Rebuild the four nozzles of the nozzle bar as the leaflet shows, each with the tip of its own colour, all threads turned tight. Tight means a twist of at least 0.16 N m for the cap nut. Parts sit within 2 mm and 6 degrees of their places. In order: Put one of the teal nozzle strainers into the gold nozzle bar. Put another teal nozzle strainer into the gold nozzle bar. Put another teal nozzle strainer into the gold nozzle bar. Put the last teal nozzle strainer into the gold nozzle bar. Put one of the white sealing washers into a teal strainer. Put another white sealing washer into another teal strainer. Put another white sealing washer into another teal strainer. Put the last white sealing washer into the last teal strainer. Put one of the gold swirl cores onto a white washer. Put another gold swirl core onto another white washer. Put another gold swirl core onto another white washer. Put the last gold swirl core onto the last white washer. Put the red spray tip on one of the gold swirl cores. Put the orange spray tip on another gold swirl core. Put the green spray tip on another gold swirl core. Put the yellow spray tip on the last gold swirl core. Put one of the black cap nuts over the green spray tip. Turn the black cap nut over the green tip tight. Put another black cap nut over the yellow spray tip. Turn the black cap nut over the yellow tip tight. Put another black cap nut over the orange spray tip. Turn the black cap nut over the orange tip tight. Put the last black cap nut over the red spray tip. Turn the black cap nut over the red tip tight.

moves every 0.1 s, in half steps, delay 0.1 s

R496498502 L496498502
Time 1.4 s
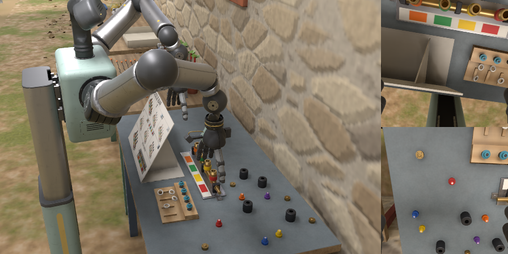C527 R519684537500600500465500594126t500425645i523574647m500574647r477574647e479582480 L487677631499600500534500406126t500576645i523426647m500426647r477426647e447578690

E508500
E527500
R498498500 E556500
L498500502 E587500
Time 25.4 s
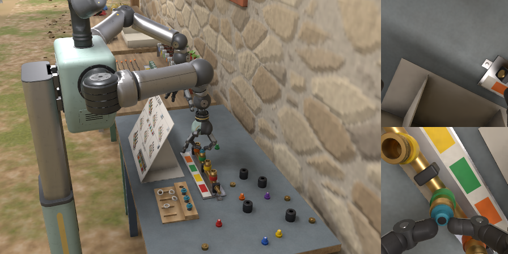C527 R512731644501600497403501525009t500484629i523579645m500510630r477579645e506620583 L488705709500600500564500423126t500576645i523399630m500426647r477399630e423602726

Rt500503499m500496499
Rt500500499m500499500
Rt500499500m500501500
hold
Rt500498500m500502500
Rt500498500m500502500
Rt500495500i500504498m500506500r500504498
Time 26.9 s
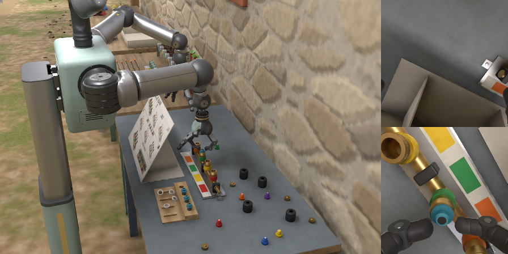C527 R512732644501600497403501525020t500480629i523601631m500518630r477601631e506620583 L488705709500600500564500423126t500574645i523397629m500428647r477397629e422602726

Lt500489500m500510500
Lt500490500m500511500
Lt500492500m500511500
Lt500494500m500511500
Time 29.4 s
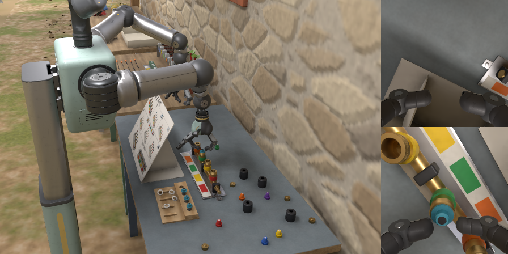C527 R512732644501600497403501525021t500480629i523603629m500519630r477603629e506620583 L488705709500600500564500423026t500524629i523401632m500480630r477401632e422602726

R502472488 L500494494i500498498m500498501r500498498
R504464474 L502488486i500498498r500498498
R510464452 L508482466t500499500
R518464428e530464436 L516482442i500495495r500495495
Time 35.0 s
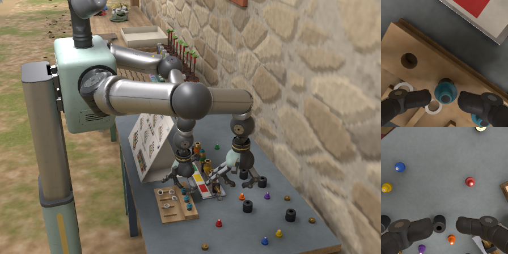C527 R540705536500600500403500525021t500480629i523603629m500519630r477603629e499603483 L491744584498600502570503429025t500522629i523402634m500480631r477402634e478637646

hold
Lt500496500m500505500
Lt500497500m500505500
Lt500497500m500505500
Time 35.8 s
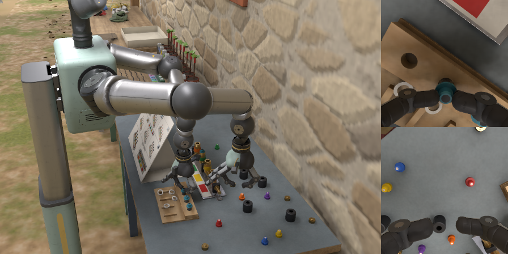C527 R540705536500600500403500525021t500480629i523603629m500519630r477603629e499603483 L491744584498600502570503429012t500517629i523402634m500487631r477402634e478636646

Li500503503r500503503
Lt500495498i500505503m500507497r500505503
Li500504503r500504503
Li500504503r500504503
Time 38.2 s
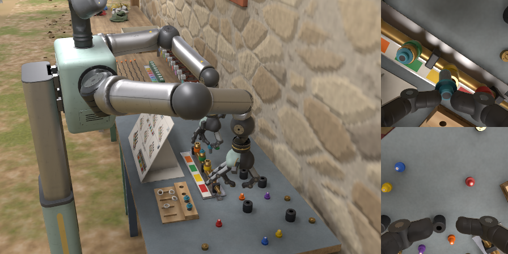C527 R540705536500600500403500525021t500480629i523603629m500519630r477603629e499603483 L518718630497600502570503429008t500515630i523422645m500489631r477422645e474613674

L466496586
L457500590
L455502590
L460506580
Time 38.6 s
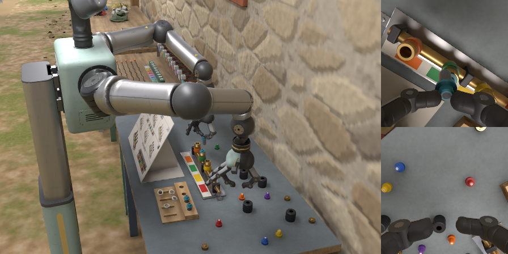C527 R540705536500600500403500525021t500480629i523603629m500519630r477603629e499603483 L512718648498600502570503429008t500515630i523422645m500489631r477422645e467611690

L468512564
L478514542500500502500
L488512522
L494508510
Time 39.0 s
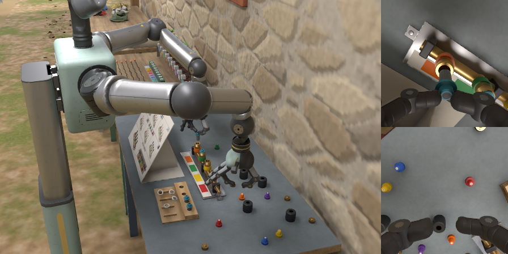C527 R540705536500600500403500525021t500480629i523603629m500519630r477603629e499603483 L506720661497600502570504429008t500515630i523422645m500489631r477422645e459611701

hold
hold
hold
L496498500496500498500
L496500500494500500500
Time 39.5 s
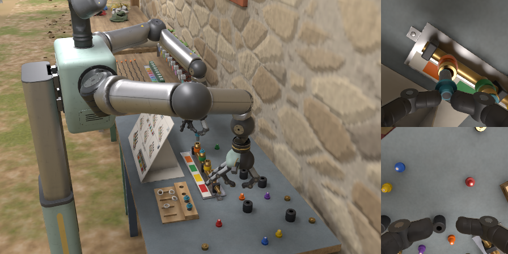C527 R540705536500600500403500525021t500480629i523603629m500519630r477603629e499603483 L506721661497600502570504429008t500515630i523422645m500489631r477422645e459612702

L496502502490500500500
L498504502488500500500
L496504502488498500500
L496504502490498500500
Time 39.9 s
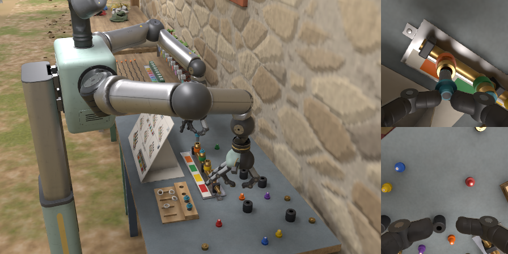C527 R540705536500600500403500525021t500480629i523603629m500519630r477603629e499603483 L505722661497600496570499429008t500515630i523422645m500489631r477422645e457613705

L496508500492500500500
L498514500
L498522500
L498528500
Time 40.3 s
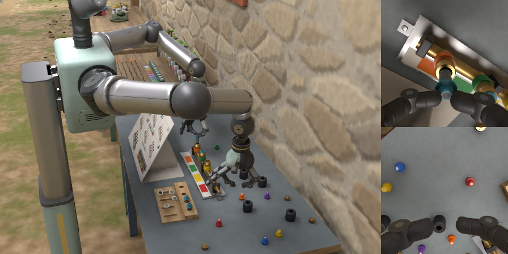C527 R540705536500600500403500525021t500480629i523603629m500519630r477603629e499603483 L505724661497599490570495429008t500515630i523422645m500489631r477422645e455615707

L496528500
L496524502
L498516500
L498508500
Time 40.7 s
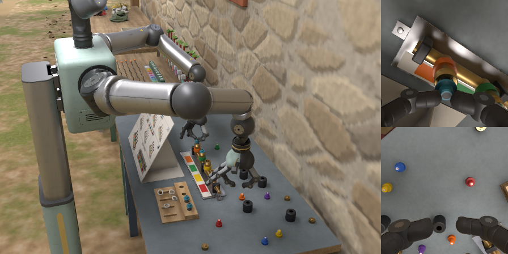C527 R540705536500600500403500525021t500480629i523603629m500519630r477603629e499603483 L505730661496599490570495429008t500515630i523422645m500489631r477422645e456619706

hold
hold
hold
Lt500497498m500504498
Lt500500499m500501500
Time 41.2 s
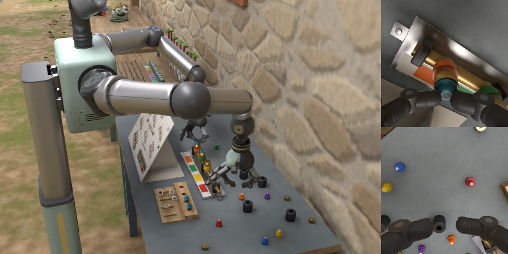C527 R540705536500600500403500525021t500480629i523603629m500519630r477603629e499603483 L505731661497599490570495429008t500515630i523422645m500489631r477422645e456620706

Lt500501500m500499500
hold
Lt500502500m500498500
Lt500504500i500490495m500495500r500490495
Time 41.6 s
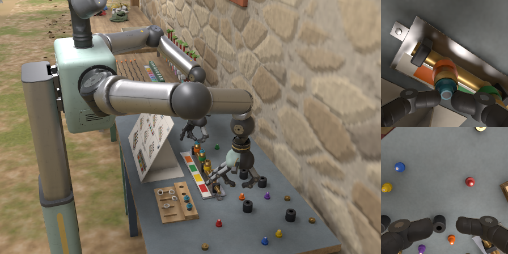C527 R540705536500600500403500525021t500480629i523603629m500519630r477603629e499603483 L505731661497599490570495429009t500516629i523422645m500489631r477422645e456620706

Lt500505500i500486492m500493500r500486492
Li500486492r500486492
Li500487491r500487491
Lt500501500i500488491r500488491
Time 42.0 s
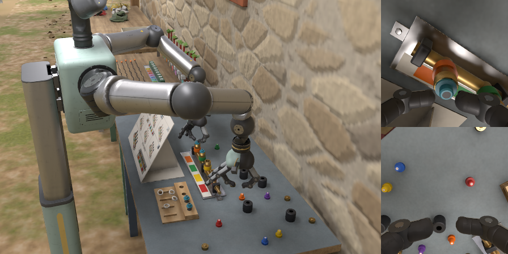C527 R540705536500600500403500525021t500480629i523603629m500519630r477603629e499603483 L505731661497599490570495429020t500520629i523409638m500483631r477409638e456620706

hold
Li500494495r500494495
R494496504t500498500m500502500
R488492508
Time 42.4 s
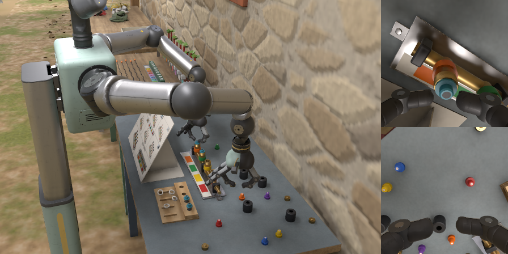C527 R540705536500600500403500525021t500480629i523603629m500519630r477603629e499603483 L505731661497599490570495429021t500521629i523399630m500482631r477399630e456620706

R476496518 L498494500
R460506530 L496484502
R446518544500500502500 L494472510
R434528554e522522522 L490460522
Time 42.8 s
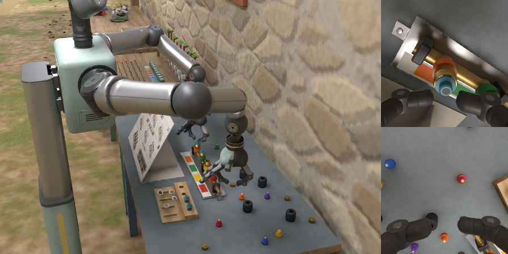C527 R534706541500600500403500525025t500478629i523603629m500520630r477603629e500603483 L505729661497599490570495429021t500521629i523398630m500482631r477398630e456619706

R428534558e526530528 L482452542502500500500
R426538558e530522538 L474448564504500500500
R426540560502500502500e532516546 L468448580504500498500
R426540560 L463452586506500498500
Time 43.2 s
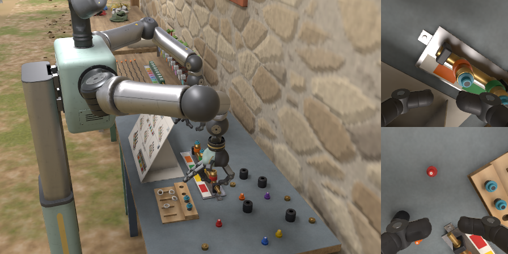C527 R519714554499600500403499525025t500478629i523603629m500521630r477603629e505607489 L502719672497600492570496429021t500521629i523398630m500482631r477398630e449612712

R426542558 L463456590506500498500
R430546556 L465458588506500498500
R436550552500500502500 L465460588506500500500
R442552546 L466464586506500500500
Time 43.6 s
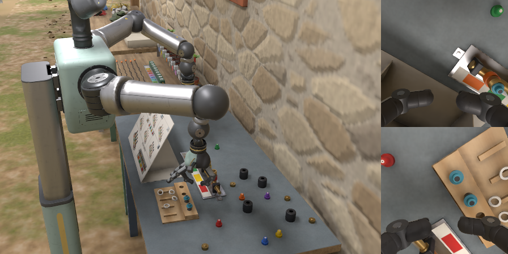C527 R504724567498600500403498526025t500478629i523603629m500521630r477603629e512613502 L494709691499600496570498429021t500521629i523398630m500482631r477398630e435606721

R456548536e520536558 L470472574506500500500
R470544522e514530540 L476482560
R482536510e508524524 L484492540
R492524502 L490500520502500500500
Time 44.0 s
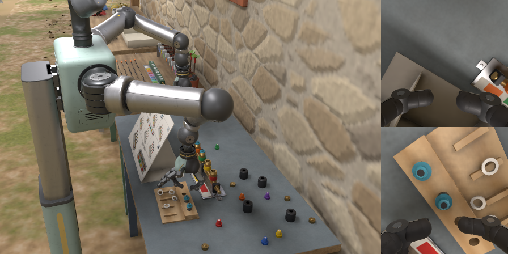C527 R495735574497600500403497526025t500478629i523603629m500521630r477603629e517621515 L489704707499600499570500429021t500521629i523398630m500482631r477398630e424603726

R498510500502498500500 L496502506
L498500500
hold
hold
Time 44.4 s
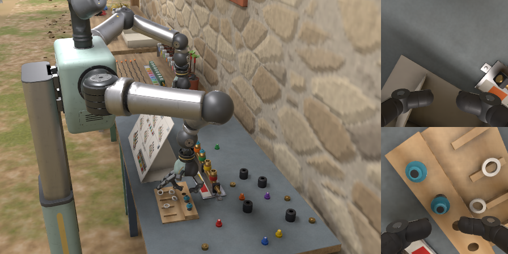C527 R495737574497600501403497525025t500478629i523603629m500521630r477603629e517623516 L488705709499600500570500429021t500521629i523398630m500482631r477398630e422604727

hold
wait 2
R500500496 L500498494
hold
R498500496
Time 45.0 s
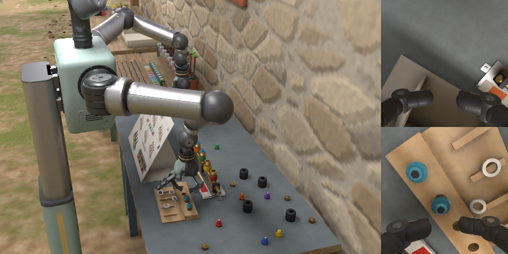C527 R495737574497600501403497525025t500478629i523603629m500521630r477603629e517623516 L488705709499600500570500429021t500521629i523398630m500482631r477398630e422604727

hold
hold
R500508498
R500518496
R500524496e498526494
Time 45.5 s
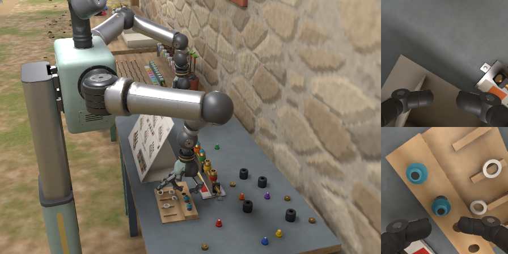C527 R495738574497600501403497525025t500478629i523603629m500521630r477603629e517624516 L488705709499600500570500429021t500521629i523398630m500482631r477398630e423604727

R502524498e494538490
R500520498
R498512498
hold
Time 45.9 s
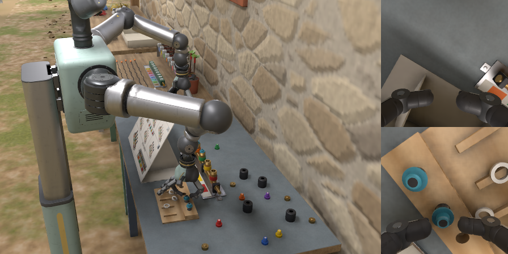C527 R495743573497600500403497525025t500478629i523603629m500521630r477603629e516630514 L489705709499600500570500429021t500521629i523398630m500482631r477398630e423604727

hold
Rt500503500m500499500
Rt500506500m500495500
hold
Rm500495500
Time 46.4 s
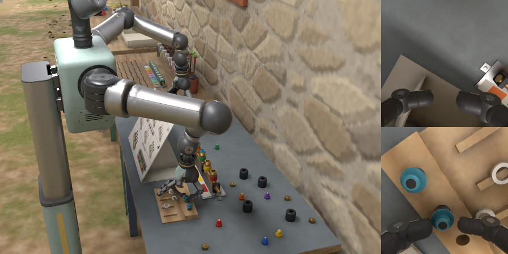C527 R495744573497600501403497525022t500480629i523603629m500520630r477603629e516630515 L488705709499600500570500429021t500521629i523398630m500482631r477398630e423604727

Rt500503500m500495500
Rt500503500m500495500
Rm500495500
Rt500499499m500499499
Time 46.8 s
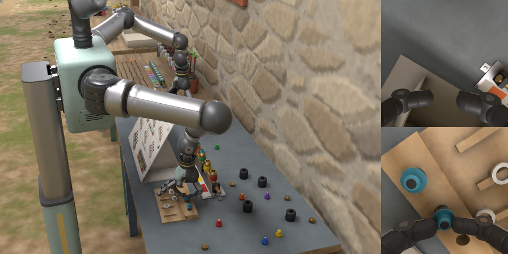C527 R495744573497600501403497525012t500484629i523603629m500514631r477603629e516630515 L488705709499600500570500429021t500521629i523398630m500482631r477398630e423604727

Rt500501498i500497502m500497498r500497502
Rt500503497i500494505m500494496r500494505
Rt500504497i500494505m500493496r500494505
Rt500505498i500494505m500492497r500494505
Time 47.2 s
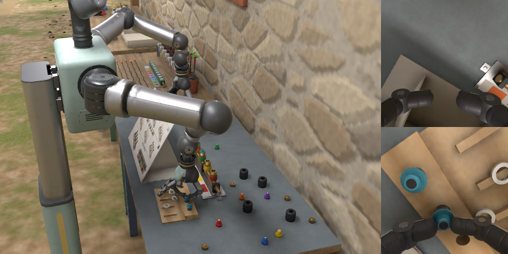C527 R495744573497600501403497525011t500484629i523600631m500513630r477600631e516630515 L488705709499600500570500429021t500521629i523398630m500482631r477398630e423604727

Ri500494505m500493497r500494505
Ri500493505r500493505
Rt500505498i500493504m500493497r500493504
R498498498i500493504r500493504
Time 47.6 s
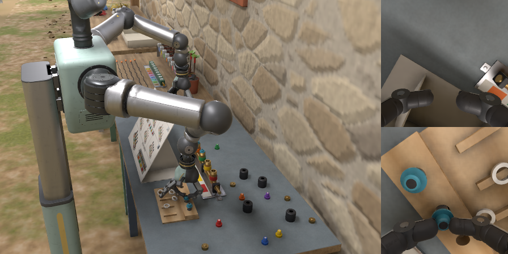C527 R495744573497600501403497525009t500485629i523593637m500512630r477593637e516630515 L488705709499600500570500429021t500521629i523398630m500482631r477398630e423604727

R498488498i500493504r500493504
R500474498t500506497i500493504r500493504
R502456502i500493504m500492496r500493504
R504444510i500493503r500493503
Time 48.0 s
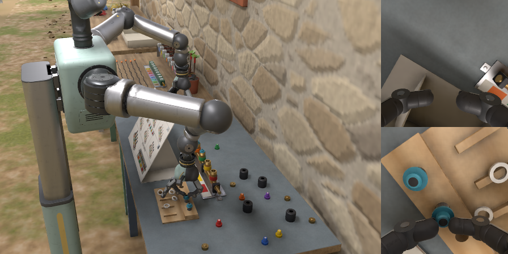C527 R495741573497600501403497525009t500485629i523585642m500511630r477585642e516629514 L489705709499600500570500429021t500521629i523398630m500482631r477398630e423604727

R508444522
R514450538
R524456554
R530462570e512470562
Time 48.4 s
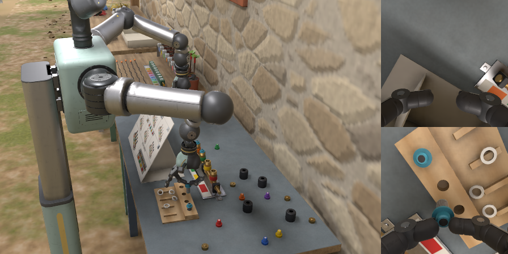C527 R498730578497600501403497525009t500485629i523578645m500512630r477578645e517622516 L488705708499600500570500429021t500521629i523398630m500482631r477398630e423604727

R536468584
R539476592
R541480596
R541482598
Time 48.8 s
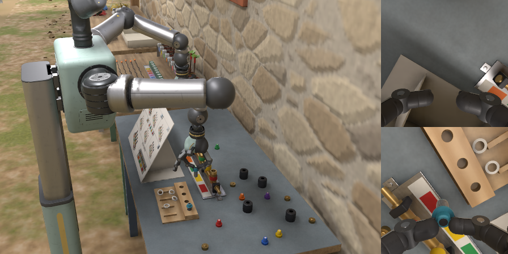C527 R506723596497600501403497525009t500485629i523578645m500512630r477578645e519617532 L489705709499600500570500429021t500521629i523398630m500482631r477398630e423604727

R539484594
R538486586
R530492568
R520498548
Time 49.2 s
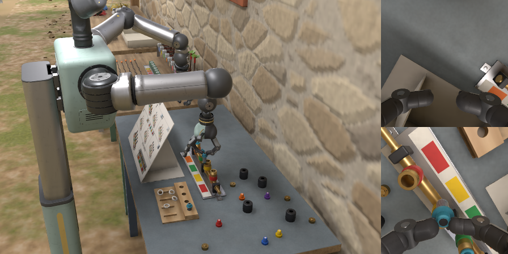C527 R515720617496600500403496525009t500485629i523578645m500512630r477578645e518616550 L488705709499600500570500429021t500521629i523398630m500482631r477398630e423604727

R510504522
R502510504
hold
hold
